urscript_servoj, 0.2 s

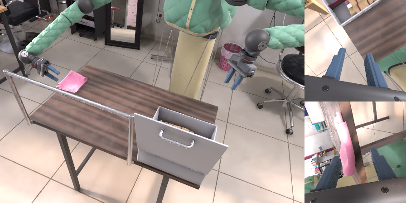R joints 46 47 -63 51 135 -95 -28, 770 -461 776, -26 89 -37, 11 -36 -93, 55. L joints 72 96 -80 138 82 -72 14, 487 457 1071, 17 -9 -98, -49 -87 0, 36. Torso joints 779. Camera 1330 587 1653, -62 -38 -69, -60 80 10
servoj([0.8023, 0.8180, -1.0949, 0.8846, 2.3575, -1.6541, -0.4895]) # right
rq_move(128) # right
servoj([1.2564, 1.6722, -1.3999, 2.4090, 1.4350, -1.2608, 0.2470]) # left
rq_move(172) # left
set_torso([0.779])

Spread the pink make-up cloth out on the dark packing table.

servoj([0.7921, 0.8219, -1.0908, 0.9128, 2.3568, -1.6350, -0.4784]) # right
